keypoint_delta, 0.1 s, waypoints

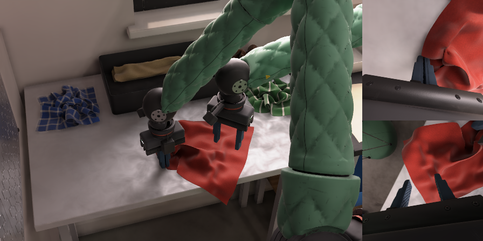R 123 845 885, 0 100 0, -88 0 47, 50. L -47 929 887, 2 100 1, 90 -3 44, 2. Camera 943, 0 66 75, 100 0 0

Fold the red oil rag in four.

R500501500499500501499499502 L500503499495500498503500502
